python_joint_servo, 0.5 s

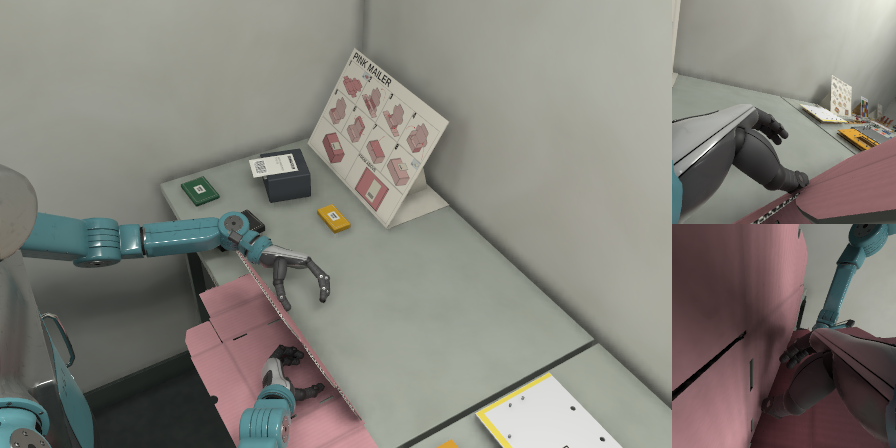R joints 39 37 -62 102 35 -20 -54, 529 -54 16, 82 15 -55, -13 99 8, 60, tips 14 9 124, 21 84 125, 4 84 125. L joints 45 22 -34 61 107 -47 -9, 595 79 61, -16 -90 -41, -97 22 -8, 60, tips 17 -9 125, 21 -84 125, 4 -84 125. Torso joints 295. Base. Camera 224 -706 1037, 37 65 -66, 87 -49 0
right.servo_j([0.685, 0.640, -1.074, 1.780, 0.604, -0.351, -0.938])
right.gripper.move(0.060)
right.move_thumb(0.014, 0.009, 0.124)
right.move_index(0.021, 0.084, 0.125)
right.move_middle(0.004, 0.084, 0.125)
left.servo_j([0.779, 0.391, -0.588, 1.073, 1.870, -0.822, -0.150])
left.gripper.move(0.060)
left.move_thumb(0.017, -0.009, 0.125)
left.move_index(0.021, -0.084, 0.125)
left.move_middle(0.004, -0.084, 0.125)
torso.move(0.295)
base.move(0.000, 0.000, 0.000)

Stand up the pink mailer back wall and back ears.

right.servo_j([0.683, 0.628, -1.088, 1.750, 0.606, -0.359, -0.939])
right.gripper.move(0.059)
right.move_thumb(0.029, 0.011, 0.124)
right.move_index(0.025, 0.086, 0.126)
left.servo_j([0.764, 0.402, -0.581, 1.087, 1.864, -0.804, -0.138])
left.gripper.move(0.065)
left.move_thumb(0.015, -0.004, 0.124)
